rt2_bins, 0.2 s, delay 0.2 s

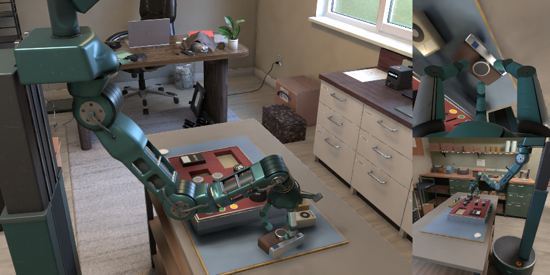R 567 -35 76, 0 0 -100, -76 -65 1, 54, tips 0 -35 152, 31 18 152, -30 18 152. Base. Camera 220 -1000 885, 11 89 -45, 99 -13 -1

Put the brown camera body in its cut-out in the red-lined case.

0 128 128 123 128 128 128 163 128 128 128 128 128 128 128 128 128 128 128 128
